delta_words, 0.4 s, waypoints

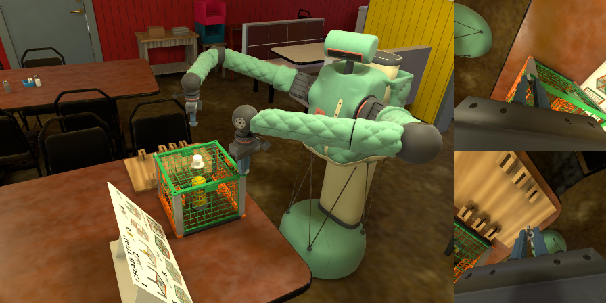R -163 722 1435, 0 100 0, 6 0 100, 15. L 63 677 969, 0 100 0, -75 0 -66, 14. Camera 903, 0 53 85, 100 0 0

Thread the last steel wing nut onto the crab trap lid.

R left 28 up 76 near 78 tipaway 0 close 15 L up 1 near 1 cw 51 close 14
